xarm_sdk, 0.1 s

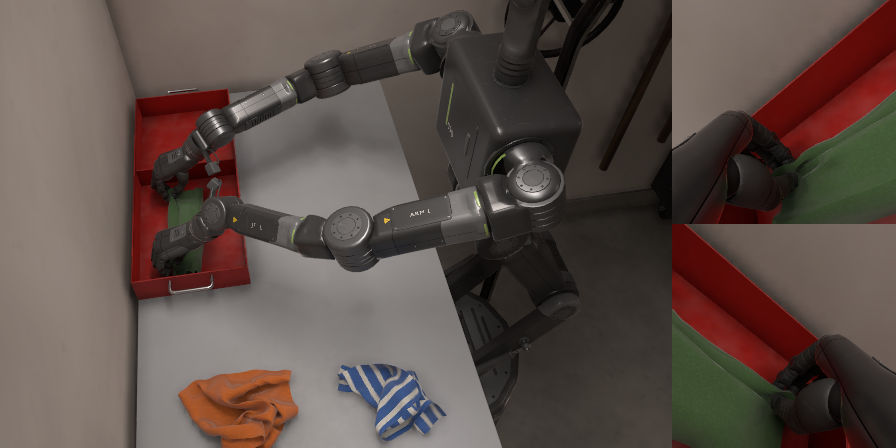R 690 -222 30, 16 1 -99, 98 7 16, 0, tips 15 42 123, 22 57 126, 4 56 124, -13 56 122, -29 59 110. L 693 -22 31, 18 -2 -98, -98 8 -18, 1, tips 15 -40 124, 21 -55 126, 4 -56 125, -13 -57 122, -29 -60 110. Base. Camera 488 869 1234, -12 -61 -79, -98 18 0
right.set_servo_cartesian([690.3, -222.4, 29.7, 170.7, -0.1, 93.8])
right.set_gripper_position(0)
right.move_thumb(15.4, 41.7, 122.8)
right.move_index(21.6, 56.6, 126.3)
right.move_middle(3.7, 56.0, 124.2)
right.move_ring(-13.1, 55.6, 121.9)
right.move_little(-29.1, 58.6, 110.4)
left.set_servo_cartesian([693.2, -22.3, 31.3, -169.8, -0.3, -94.6])
left.set_gripper_position(8)
left.move_thumb(15.3, -39.9, 123.6)
left.move_index(21.4, -55.5, 125.6)
left.move_middle(4.4, -56.0, 125.1)
left.move_ring(-13.0, -57.1, 122.4)
left.move_little(-29.3, -59.6, 110.4)
base.move(0.0, 0.0, 0.0)

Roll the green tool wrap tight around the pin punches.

right.set_servo_cartesian([689.8, -221.9, 31.1, 170.6, -0.1, 93.8])
right.set_gripper_position(325)
right.move_thumb(15.4, 18.7, 123.9)
right.move_index(20.5, 75.6, 125.3)
right.move_middle(4.7, 74.0, 125.2)
right.move_ring(-12.1, 69.6, 121.9)
right.move_little(-28.1, 71.6, 109.4)
left.set_servo_cartesian([693.1, -22.1, 32.7, -169.8, -0.2, -94.6])
left.set_gripper_position(327)
left.move_thumb(15.3, -18.9, 123.6)
left.move_index(20.4, -74.5, 124.6)
left.move_middle(4.4, -73.0, 124.1)
left.move_ring(-12.0, -70.1, 121.4)
left.move_little(-28.3, -71.6, 109.4)
